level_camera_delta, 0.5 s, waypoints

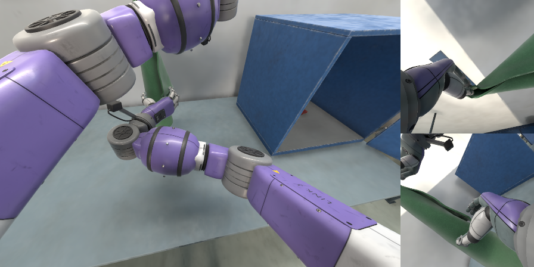R -149 232 436, -35 0 94, 94 0 35, 73, tips 15 3 124, 21 90 125, 4 91 125, -13 91 122. L -151 -15 498, -100 -3 -3, 2 15 -99, 0, tips 18 -38 125, 21 -52 126, 4 -46 126, -13 -47 122. Base. Head 0 45. Camera 1305, 0 71 71, 100 0 0

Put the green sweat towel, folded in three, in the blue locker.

R524493490501504500500t500500500i500500500m500500500r500500500 L500500500t504455474i497529485m501513491 B500500500
